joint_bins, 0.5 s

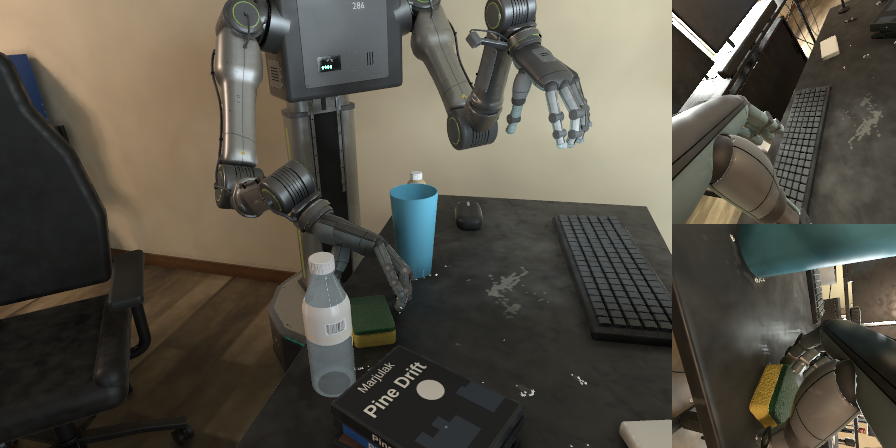R joints 27 18 85 40 -63 -78, 777 -281 25, 60 -20 -78, 33 94 1, 80, tips 18 6 148, 25 104 149, 5 105 149, -15 105 144, -32 104 131. L joints 46 -1 108 -4 -115 11, 695 138 232, 0 0 -100, -100 0 0, 114, tips 18 13 147, 25 -124 148, 5 -124 149, -15 -125 145, -33 -123 122. Torso joints 686. Camera 1369 -561 471, -85 34 -41, 40 91 -8

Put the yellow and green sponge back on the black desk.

123 125 133 123 136 121 180 128 128 128 128 128 128 128 128 128 128 128 128 128 128 128 128 128 128 128 128 128 255 128 128 128 128 128 128 128 128 128 128 128 128 128 128 128 128
